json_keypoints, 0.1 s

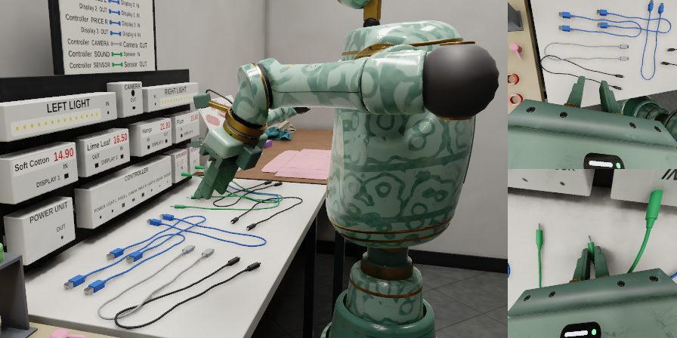R 536 -271 16, 50 11 -86, 22 -98 0, 10. L 362 351 202, 43 -26 -87, -50 -87 1, 28. Base. Camera 198 1179 425, 11 -97 -22, -99 -11 0
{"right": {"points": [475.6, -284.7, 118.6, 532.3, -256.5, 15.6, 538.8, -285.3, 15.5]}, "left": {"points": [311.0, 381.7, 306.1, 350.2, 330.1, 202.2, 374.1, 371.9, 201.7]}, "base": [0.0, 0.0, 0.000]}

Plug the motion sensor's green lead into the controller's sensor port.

{"right": {"points": [476.0, -284.9, 126.6, 533.6, -261.1, 23.6, 538.1, -280.6, 23.5]}, "left": {"points": [311.0, 381.6, 306.1, 350.2, 330.1, 202.2, 374.1, 371.9, 201.6]}}
